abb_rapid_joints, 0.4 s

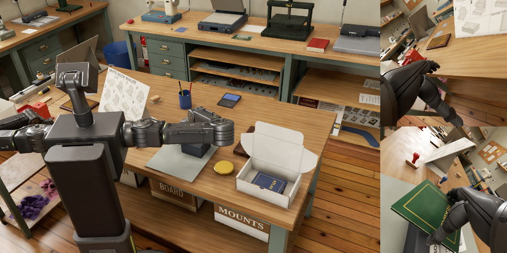R joints 78 100 -96 126 84 -34 -7, 396 -350 119, 6 2 -100, 85 52 6, 81, tips 13 -14 101, 17 96 100, 3 95 103, -10 96 99, -23 88 86. L joints 81 93 -96 125 58 -47 60, 437 362 129, 1 -19 -98, -98 -20 2, 81, tips 13 25 95, 17 -103 96, 3 -104 96, -11 -105 93, -24 -100 76. Torso joints 774. Base. Camera -990 -468 1155, 81 6 -58, 2 -100 -7
T_ROB_R: MoveAbsJ [77.9,99.5,-96.4,125.8,84.1,-33.7,-6.5], vmax, fine, tool0;
T_ROB_R: g_MoveTo 80.6;
T_ROB_R: Set_thumb [12.8,-14.4,101.1];
T_ROB_R: Set_index [17.4,95.8,99.6];
T_ROB_R: Set_middle [3.0,94.9,103.1];
T_ROB_R: Set_ring [-10.3,95.7,98.7];
T_ROB_R: Set_little [-22.9,87.7,85.8];
T_ROB_L: MoveAbsJ [81.1,93.1,-95.7,125.3,57.6,-47.3,59.8], vmax, fine, tool0;
T_ROB_L: g_MoveTo 80.6;
T_ROB_L: Set_thumb [12.6,25.4,95.0];
T_ROB_L: Set_index [17.3,-103.4,95.6];
T_ROB_L: Set_middle [2.9,-104.4,95.6];
T_ROB_L: Set_ring [-10.7,-104.9,92.8];
T_ROB_L: Set_little [-24.2,-99.8,76.2];
Set_torso [773.6];
Set_base [0.0,0.0,0.0];

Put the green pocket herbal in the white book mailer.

T_ROB_R: MoveAbsJ [75.6,125.4,-104.1,138.3,78.1,-25.7,-3.4], vmax, fine, tool0;
T_ROB_R: Set_thumb [10.8,2.6,105.1];
T_ROB_R: Set_index [17.3,89.8,102.3];
T_ROB_R: Set_middle [3.3,84.7,105.0];
T_ROB_R: Set_ring [-10.3,93.2,100.0];
T_ROB_R: Set_little [-23.2,88.7,85.0];
T_ROB_L: MoveAbsJ [81.1,93.0,-95.7,125.2,57.6,-47.4,59.7], vmax, fine, tool0;
T_ROB_L: Set_thumb [12.6,25.6,94.9];
T_ROB_L: Set_index [17.2,-104.1,94.9];
T_ROB_L: Set_middle [3.1,-105.2,94.8];
T_ROB_L: Set_little [-24.5,-100.9,75.6];
Set_base [-0.1,-0.1,0.0];
